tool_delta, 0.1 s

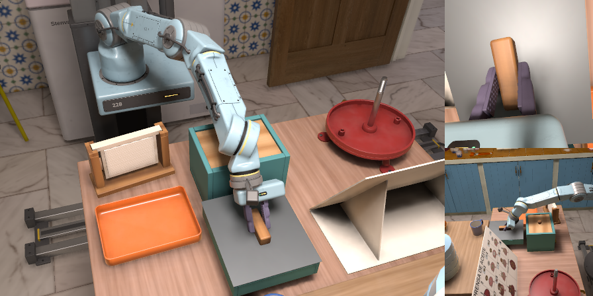R 83 780 615, 18 81 -56, -95 0 -31, 25. Base. Camera 878, 1 67 74, 100 -2 0

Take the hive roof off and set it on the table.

R484498520500500500475 B500500500
